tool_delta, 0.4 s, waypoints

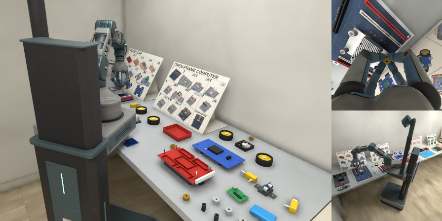R -279 488 1579, 0 100 0, 85 0 52, 15, tips 0 -17 156, 17 0 156, 0 17 157, -17 0 157. Base. Camera 558, 2 39 92, 100 -5 0

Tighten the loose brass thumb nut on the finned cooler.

R501500499499500608487t500515491i476500486m500475485r523500486 B500500500
